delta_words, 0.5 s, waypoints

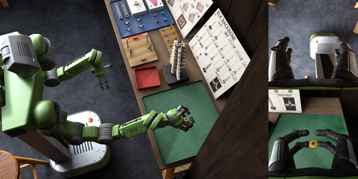R 198 1273 501, 75 60 28, 35 0 -94, 14, tips 18 -17 129, 18 13 128, -18 18 130, -18 -19 130. L -314 1481 876, 0 100 0, 28 0 -96, 126, tips 18 74 147, 18 -74 147, -18 -74 147, -18 74 147. Base. Camera 2196, -6 88 47, 100 7 0

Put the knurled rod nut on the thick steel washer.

R left 12 up 154 away 117 cw 3 close 1t500500500i500500500m500494498r500507497 L right 0 tipaway 0 B500500500
